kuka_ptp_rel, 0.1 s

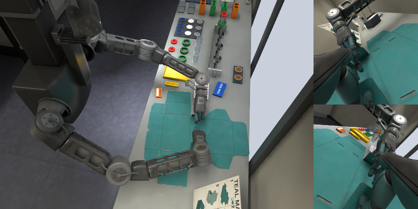R joints 55 18 -49 53 97 -74 -77, 622 -63 47, -1 24 -97, -3 97 24, 31, tips 16 15 107, 16 78 108, 6 44 74, -10 40 66. L joints 60 25 -64 57 110 -65 -75, 622 76 46, 0 -24 -97, -3 97 -24, 31, tips 16 -15 107, 16 -78 108, 6 -44 74, -10 -40 66. Torso joints 306. Base. Camera 530 -656 1178, -10 58 -81, 99 13 -2

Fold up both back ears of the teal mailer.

R: PTP_REL {A1 -0.72, A2 -1.39, A3 1.13, A4 -2.66, A5 1.30, A6 0.18, A7 -3.07}
R: GRIP(30.0)
L: PTP_REL {A1 -1.29, A2 -1.63, A3 1.50, A4 -2.79, A5 1.73, A6 -0.36, A7 -3.06}
L: GRIP(30.2)
